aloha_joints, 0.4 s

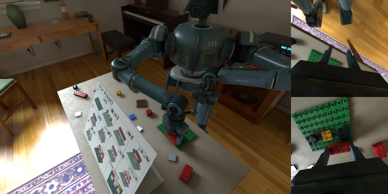R joints 87 19 -97 91 -92 82 -72, 459 -31 43, 0 0 -100, 59 81 0, 62. L joints 100 29 -104 134 90 -77 86, 279 75 76, 0 0 -100, 30 95 0, 45. Torso joints 253. Base. Camera 855 -11 633, -70 -26 -66, -32 95 -4
[1.739, 0.511, -1.823, 2.332, 1.564, -1.352, 1.497, 0.41, 1.526, 0.323, -1.691, 1.580, -1.611, 1.435, -1.255, 0.57, 0.253, 0.000, 0.000, 0.000]

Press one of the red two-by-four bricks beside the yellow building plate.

[1.739, 0.510, -1.823, 2.332, 1.564, -1.352, 1.497, 0.41, 1.523, 0.319, -1.694, 1.588, -1.617, 1.432, -1.241, 0.45, 0.254, 0.000, 0.000, 0.000]
